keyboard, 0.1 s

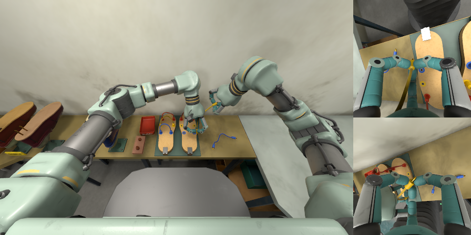R 182 384 412, -20 90 40, 60 43 -68, 13, tips 0 -16 132, 11 6 132, -13 8 132. L 99 478 324, 19 89 -41, -96 9 -27, 8, tips 0 11 131, 11 -6 131, -11 -6 131. Base. Head 0 49. Camera 581, 0 75 66, 100 0 0

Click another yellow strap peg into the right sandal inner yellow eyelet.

R> a3 f3 k1 e1 j1 x13 L> a4 r2 w7 i2 e3 x8
